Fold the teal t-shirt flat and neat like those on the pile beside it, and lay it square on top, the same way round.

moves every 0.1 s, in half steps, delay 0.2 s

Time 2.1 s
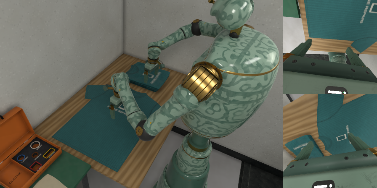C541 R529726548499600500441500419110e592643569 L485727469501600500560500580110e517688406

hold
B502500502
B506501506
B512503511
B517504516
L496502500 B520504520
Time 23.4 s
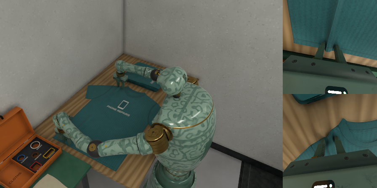C541 R474799607499600500589500454029e542744581 L401800466500600500589500455030e457745420

hold
hold
L500502500
R500504500500500500495 L500502500500500500496
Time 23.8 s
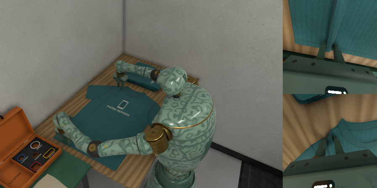C541 R474799607499600500589500454025e542744581 L401800466500600500589500455024e457745420

hold
hold
hold
R502504499502500499494 L500502500500500500494
hold
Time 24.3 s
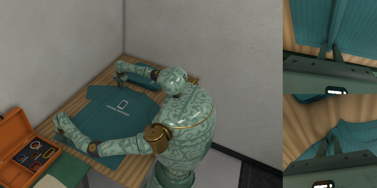C541 R474799607499600499589500454020e542744581 L401800466500600500589500455021e457745420

hold
hold
R500504500500500500496 L502502499500500500495
hold
R502504499500500500497
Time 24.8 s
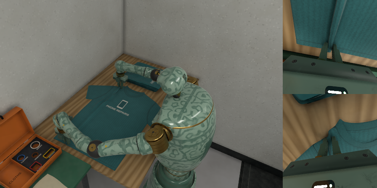C541 R474799607500600500589500454011e542744581 L401800466500600501589500455011e457745420

L500502500
R502504499500500500497 L500502500500500500497
L500502500500500500497
R500504500500500500503
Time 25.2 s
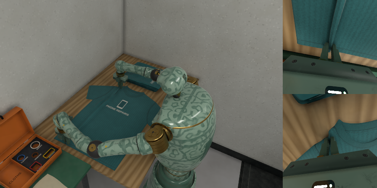C541 R474799607499600500589501454005e542744581 L401800466500600501589500455007e457745420

hold
hold
hold
hold
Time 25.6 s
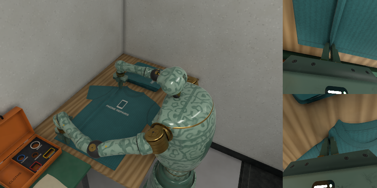C541 R474799607499600500589501454006e542744581 L401800466500600501589501455007e457745420

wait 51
R502490499502500504500 L501486497501500502500
R501476502502500506500 L499470498502500506500
R501462502504500509500 L499458498504500509495
R500456500506500513500 L500454500505500511500
R503454501508500514500 L499452498506500515500
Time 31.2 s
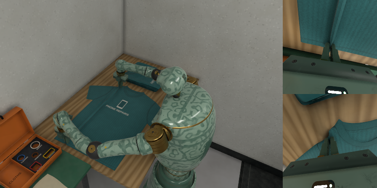C541 R474794607495600502589505454006e546744584 L401794466496600502589505455004e457744416

R502448504508500514500 L499450498509500516500
R501442502510500518500 L499444498510500518500
R501440502511500519500 L499440498511500519500
R501440502509500522500 L499438498511500521500
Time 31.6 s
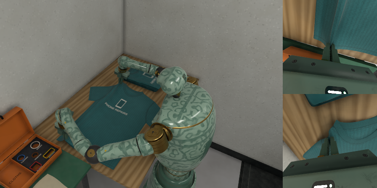C541 R474783607483598509587519455006e553743589 L401783466484598508588518455004e457743408

R498436501510500524495 L499438498512500523500
R498438501512500523500 L500438500513502525500
R498438501513500525500 L498436501513500525500
R500438500513500525500 L498438501513500525500
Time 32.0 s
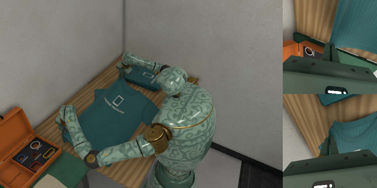C541 R474770608467593517582537457004e561741593 L401770466467593517583537457004e457740400

R500440500512500523500 L500440500513500525500
R500442500512500523500 L500442500512500523500
R500446500512500523500 L499446498511500521500
R499452503511500521500 L500452500511500521500
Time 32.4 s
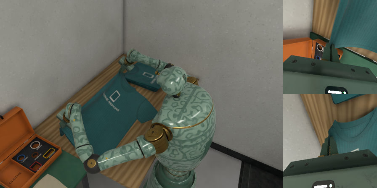C541 R474757608451583526574555461004e567740595 L400757466451583525574555462004e459739393

R498456501511498519500 L500456500511500519500
R500462500507498517500 L500462500509500516500
R502468499506500515500 L500468500506500515500
R502482499 L500482500504500509500
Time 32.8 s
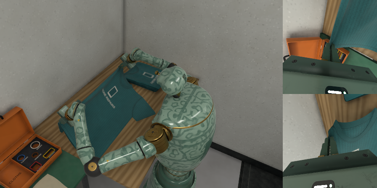C541 R473747608439573531565568466004e571739597 L400747466440574532566568467004e460738390

R500492500
L499498498
hold
hold
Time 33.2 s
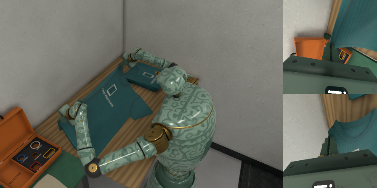C541 R473745608437571532563571467004e572739597 L400745467437571533563571468004e460738389

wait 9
R502492499501500502500 L502492499
R502484499e506482499 L502484499e503486501
R503474501e507468497 L502474499e506474499
R504464498e506462493 L504466498e508466499
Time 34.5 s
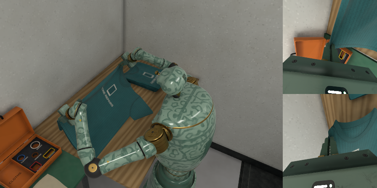C541 R473744608437570532562571468004e572738597 L400744466437571533563571468004e460737389

R503462497e503460492 L504462498e509460501
R502454499e503456492 L501454497501500502500e509454501
R503448501e501452493 L501446497e507452501
R503450501e501454493 L502450499e506454504
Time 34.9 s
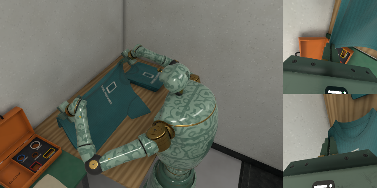C541 R473736608437570532562571468004e573728595 L400736466437571533563571468004e462728389

R502456499e503458492 L502456499e508458503
R502460499e503458492 L502460499e508458503
R502458499e503458492 L501458497e508458503
R502456499e503458492 L501456497e508456503
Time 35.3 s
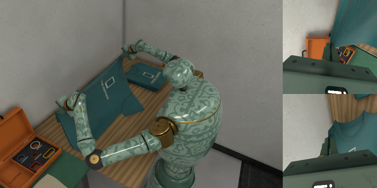C541 R474726608437570532562571468004e573718594 L400726466437570533562571468004e464718390

R502460499e503460492 L502460499e508458503
R500460500e503458492 L500460500e508458503
R500456500e501456493 L500456500e506456504
R502458499e503460492 L502460499e507458501
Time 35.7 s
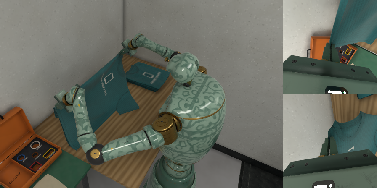C541 R474717608437570532562571468004e574709592 L400717466437570533563571468004e465709390

R502460499e503460492 L502460499e507458501
R500456500e503454492 L501456497e505456502
R502458499e502456495 L501458497e505456502
R502460499e502460495 L502460499e505460502
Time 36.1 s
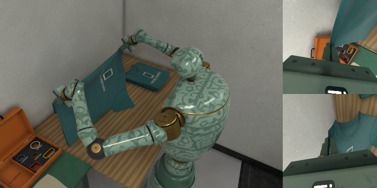C541 R474708608437570532562571467004e574699590 L400708466437570533562571468004e467699391

R502462499e501462493 L500460500e506460504
R500458500e501458493 L500458500e506458504
R502456499e502456495 L502456499500500500500e505456502
R502460499e502458495 L502460499e505458502
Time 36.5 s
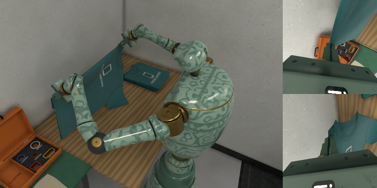C541 R474699608437570532562571468004e574690589 L400699466437570533563571468004e468690392

R502458499e502458495 L500458500e505456502
R500458500e500458496 L499458498e505456502
R501456502e500456496 L501456497e503458503
R502460499e500460496 L502460499e503460503
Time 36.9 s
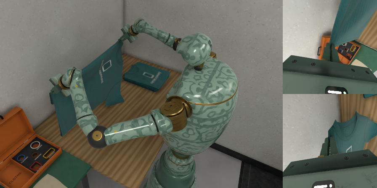C541 R473690608437570532562571468004e574681588 L400690467437570533563571468004e469680392

R502458499e500460496 L502460499e503458503
R500458500e500458496 L502458499e503458503
R501458502e500458496 L500458500e503458503
R503460501e500460496 L500462500e503460503
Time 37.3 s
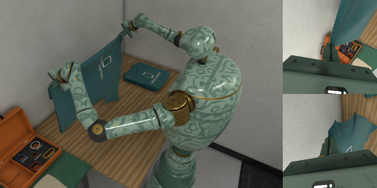C541 R473682608437570532562571468004e574672586 L400681466437570533563571468004e470672393

R502466499e503462497 L501466497e504460500
R502474499e503468497 L501474497e504468498
R502482499e501480497 L501482497500500500500e500480500
R500490500 L502490499
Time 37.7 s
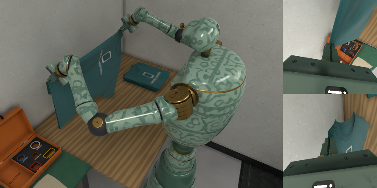C541 R473674608437570532562571468004e575664586 L400674467437570533563571468004e471663393

R500496500 L500496500
L500496500
hold
hold
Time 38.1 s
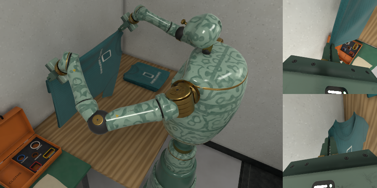C541 R473673608437570532562571468004e575663586 L400673467437571533563571468004e471663393

hold
hold
hold
hold
hold
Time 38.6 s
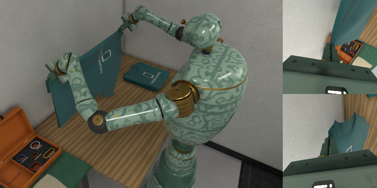C541 R473673608437570532562571468004e575663586 L400672467437571533563571468004e471663393

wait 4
R498496501 L498498501
R493496505502502499500 L493498503498500501500
R486498508 L486498508
R481498511 L481498511
R478498514500500500500 L475498513
R473496514 L473498514
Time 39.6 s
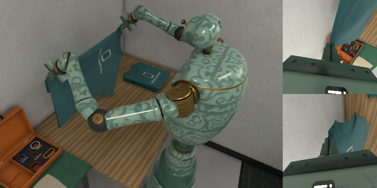C541 R471672609437571533563571467004e571662584 L397672468437571533563570467004e470662396

R471496514 L471498514
R471498514 L471496514
R475498513 L474498511
R479498511 L480498509
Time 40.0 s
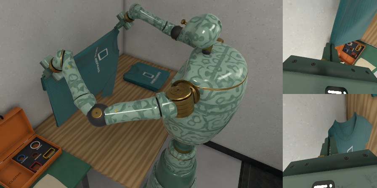C541 R465672612438571533563570467004e564660581 L391672471438571533563570467004e469660403

R486496508 L488498507
R493498505 L493498503
R507504497 L506502498
R519510489 L519508489
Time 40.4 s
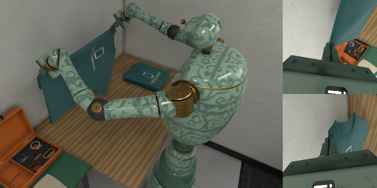C541 R460672615437571533563571467004e561658579 L387673473437571532563571467004e468659407

R529514487 L528514484
R532514484499500498500 L530516483499500498500
R534518483 L534520483
R534524483 L536522482499500498500
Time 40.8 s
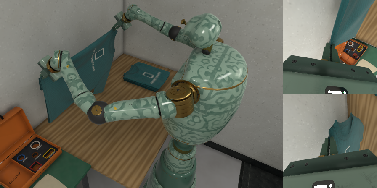C541 R464675613437571533563571467004e566662582 L391675471437571532563571467004e469662401

R537528480497500499500 L537528480
R541530478 L541530478499500498500
R544534477499500498500 L543534477
R547538478 L544538477499500498500
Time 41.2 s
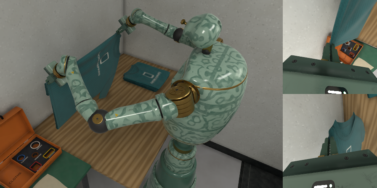C541 R472680609438571533563570467004e575667585 L398681467438571532563570467004e472666392

R549540477498500496500 L546540476498500496500
R548544475 L548542475
R550548474 L549548472
R554552473499500498500 L551552472499500498500
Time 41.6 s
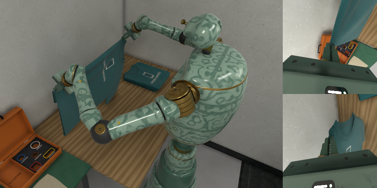C541 R482689604439572533564569466004e586671587 L408689462439573531564569467004e476670383

R555554472497500497500 L554554473498500496500
R555554472 L555554472
R557556471498500496500 L555556470499500498500
R559558470 L556558469498500496500
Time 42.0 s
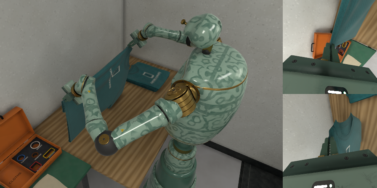C541 R493700598440573532565568466004e598674588 L419700457440574531565568466004e482673373

R559560470499500498500 L558560468
R561562470498500496500 L558560468
R561562470 L561562470499500498500
R561564470 L561564470498500496500
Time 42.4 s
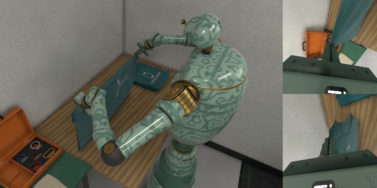C541 R505713591441575532566567465004e610675587 L432713450441575531567566466004e488674363

R561564470499500498500 L558564468
R561566470498500496500 L558566468497500497500
R559564470498500496500 L558564468
R559564470 L559564470499500498500
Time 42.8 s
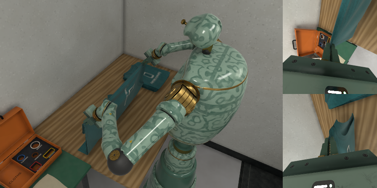C541 R518728585443576531567565465004e620675586 L445728443442576530568565465004e495675357

R561566470499500498500 L559566470499500498500
R559566470498500496500 L558566468498500496500
R557564471 L556564469
R557564471498500496500 L555566472499500498500
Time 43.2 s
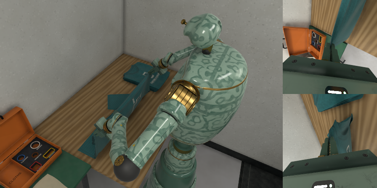C541 R531742578444577530568564464004e627676584 L458742436444577529569563464004e500676352

R555564472 L555564472497500499500
R555564472499500498500 L553564471497500497500
R554562473499500498500 L551560472
R552560473498500496500 L552560473499500498500
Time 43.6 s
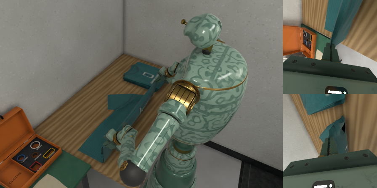C541 R543756572446579529570562463004e632679580 L470756430445579528570562464004e505680351

R550558474 L550558474499500498500
R548556475499500498500 L546556476499500498500
R546554476499500498500 L544554477499500498500
R543550477 L544552477e517518504
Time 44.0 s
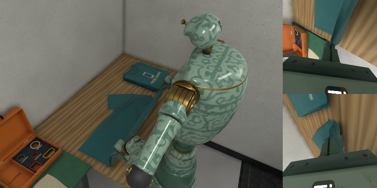C541 R554770566447580528571560463004e636683576 L481769424446580528571561463004e511685350

R541548480499500498500 L541550478499500498500e515518504
R540546481 L537546480498500496500
R538542482499500498500 L537542480
R535540481 L535538481
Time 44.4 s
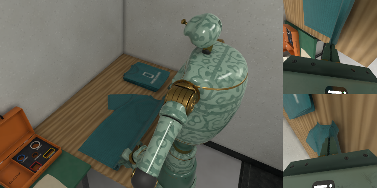C541 R563781561448580528571559463004e639688572 L490781420447580528571560463004e515689351

R532536484499500498500 L532536484499500498500
R529532486 L529534486
R527530486499500498500 L527530486497500499500
R525526487 L522526486
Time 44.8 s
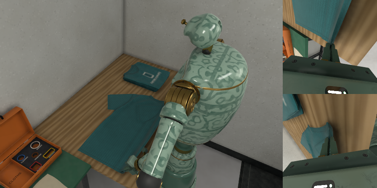C541 R571789557448581527572559462004e641691567 L497789416448581527572558463004e520693351

R523524488499500498500 L523524488
R518518490 L519520489
R511510495 L510510493
L504502498499500498500
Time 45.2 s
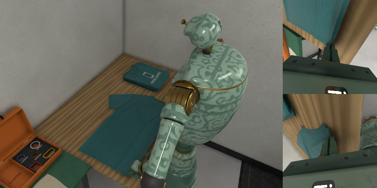C541 R576795555449582527572558462004e642694564 L502795413448582526572558462004e523695352

hold
R500500500
R502500499500500500510 L500500500500500500510
R502502499500500500508 L500502500500500500508
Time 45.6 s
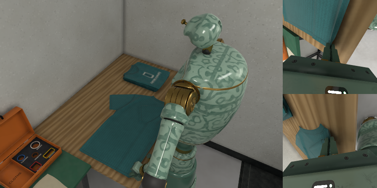C541 R576796554449582527572558462004e642694564 L503796413449582526573557462004e523695352

R503504501500500500506 L502502499500500500511
Re493500505 L502502499
hold
hold
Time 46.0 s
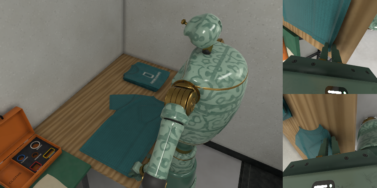C541 R577796554449582527572558462020e642694564 L503796413449582526573557462020e523696352

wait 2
R500498500 L500498500
R504492498 L504492498
R507484495499500498503 L507484495500500500503
R510476493 L510476493499500498500
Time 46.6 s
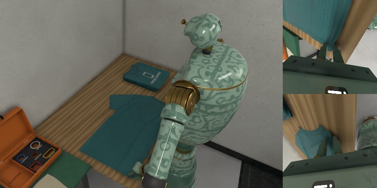C541 R577796554449582527572558462020e642693565 L503796413449582526573557462020e523695352

R512468493498500496503 L513468494498500496503
R509458496497500493500 L509458496497500493500
R502452499493500490504 L502452499493500490504
R491446504492500486500 L491446504492500486500
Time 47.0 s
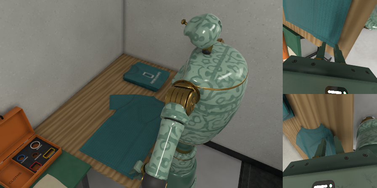C541 R579790553451583526574555461026e643688568 L506790411451583525574555461026e521690349

R484446509494500485500 L484446509494500485500
R489466505496500491500 L488466507496500491500
R496488502 L496488502
L500498500
